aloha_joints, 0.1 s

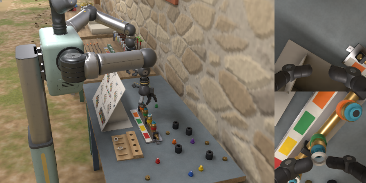R joints 89 -3 -111 76 -71 1 133, 517 57 109, 5 -4 -100, 79 61 2, 17, tips 0 -19 129, 23 91 139, 0 15 131, -23 87 141. L joints 111 52 -124 102 -71 8 -108, 520 339 200, 0 0 -100, 42 -91 0, 21, tips 0 21 129, 23 -102 130, 0 -18 131, -23 -102 130. Torso joints 859. Base. Camera -68 -1409 1006, 30 84 -45, 94 -34 0
[1.930, 0.912, -2.159, 1.782, -1.232, 0.143, -1.881, 0.17, 0.000, 0.021, 0.129, 0.023, -0.102, 0.130, 0.000, -0.018, 0.131, -0.023, -0.102, 0.130, 1.552, -0.059, -1.929, 1.326, -1.246, 0.010, 2.315, 0.13, 0.000, -0.019, 0.129, 0.023, 0.091, 0.139, 0.000, 0.015, 0.131, -0.023, 0.087, 0.141, 0.859, 0.000, 0.000, 0.000]

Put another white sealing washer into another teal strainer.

[1.928, 0.912, -2.160, 1.782, -1.229, 0.142, -1.881, 0.17, 0.000, 0.021, 0.129, 0.023, -0.102, 0.130, 0.000, -0.018, 0.131, -0.023, -0.102, 0.130, 1.571, -0.107, -1.978, 1.311, -1.249, 0.012, 2.349, 0.02, 0.000, -0.016, 0.128, 0.023, 0.092, 0.138, 0.000, 0.011, 0.129, -0.023, 0.087, 0.141, 0.860, 0.000, 0.000, 0.000]
